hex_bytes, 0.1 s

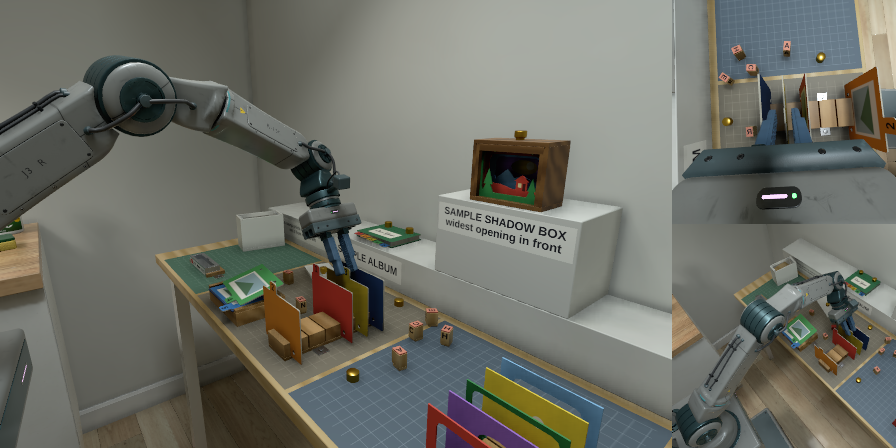R 13 284 725, 30 87 -40, -81 0 -59, 21. Base. Camera 408, 0 26 96, 100 2 0

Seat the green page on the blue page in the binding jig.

800800800800800800FFF800800800
